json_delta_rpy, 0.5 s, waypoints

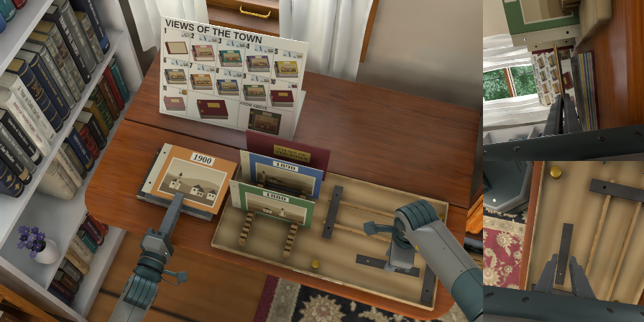R 267 -641 45, 0 0 -100, 83 -55 0, 26. L 605 -186 66, 80 -60 0, 0 0 -100, 4. Base. Camera -27 -204 1305, 48 -12 -87, -32 -94 -4

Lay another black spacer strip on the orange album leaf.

{"right": {"position": {"x": -0.1, "y": 0.0, "z": -28.3}, "rotation": {"roll": -0.3, "pitch": -0.4, "yaw": 0.0}}, "left": {"position": {"x": -0.1, "y": 0.0, "z": 0.4}, "rotation": {"roll": -0.1, "pitch": -0.1, "yaw": 0.0}, "grip": 0.00}, "base": {"forward": 0.1, "left": 0.1, "turn_left": 0.0}}
